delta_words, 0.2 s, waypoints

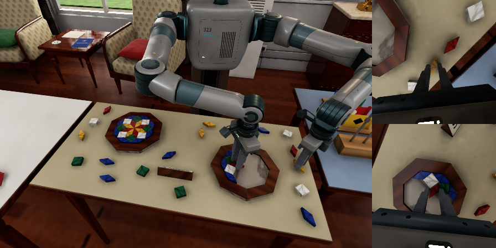R 198 649 484, 0 100 0, -26 0 97, 30. L 451 665 489, 0 100 0, 79 0 61, 23. Base. Camera 695, 0 68 73, 100 -1 0

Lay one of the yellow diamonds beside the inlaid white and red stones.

R left 10 up 17 tipaway 0 L left 7 up 28 ccw 6 close 22 B499500500
